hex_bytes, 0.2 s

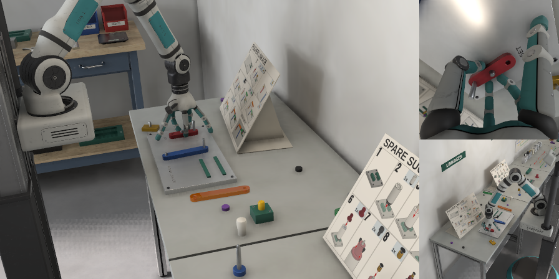R -143 770 1736, 0 100 0, -23 0 97, 33, tips 0 -26 146, 99 -32 140, 15 19 146, -14 20 145, -89 -29 145. Base. Camera 803, -3 42 91, 100 7 0

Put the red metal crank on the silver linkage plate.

8238126E4800800800CC780082180B8A87CF7707DD7EB80C81B7EA80C6D9798732800800800
